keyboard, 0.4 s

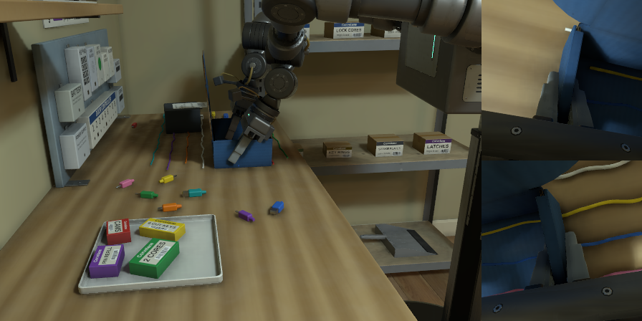R -40 346 1214, -39 92 -5, -8 2 100, 11. L -24 342 1005, -55 83 -3, -8 -1 100, 9. Base. Camera 371, -1 33 94, 100 2 0

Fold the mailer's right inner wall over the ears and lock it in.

R> d1 x6 L> x9
